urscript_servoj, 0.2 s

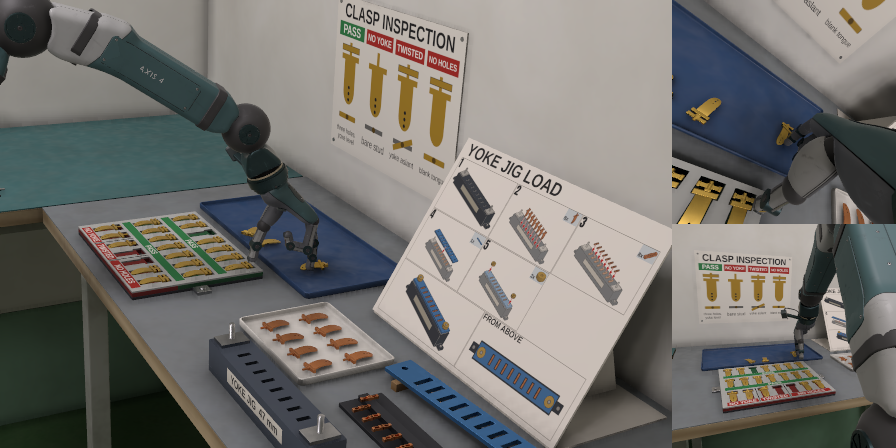R joints 82 35 87 33 0, 165 -605 30, -3 20 -98, 15 -97 -20, 57, tips 15 -2 125, 15 96 125, 6 44 74. Torso joints 475. Base. Camera -1359 -509 672, 93 -11 -35, -10 -99 6
servoj([1.4230, 0.6113, 1.5228, 0.5679, -0.0016])
rq_move(104)
set_thumb([0.015, -0.002, 0.125])
set_index([0.015, 0.096, 0.125])
set_middle([0.006, 0.044, 0.074])
set_torso([0.475])
set_base([0.000, 0.000, 0.0000])

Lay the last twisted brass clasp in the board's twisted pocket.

servoj([1.4165, 0.6002, 1.5259, 0.5541, 0.0352])
rq_move(119)
set_thumb([0.015, 0.003, 0.125])
set_index([0.015, 0.090, 0.125])
